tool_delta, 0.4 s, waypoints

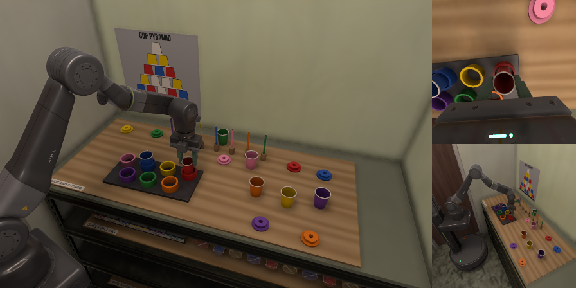R -113 734 870, 0 100 0, 95 0 -32, 46. Base. Camera 826, 0 60 80, 100 1 0

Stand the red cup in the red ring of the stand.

R500500513500500500526
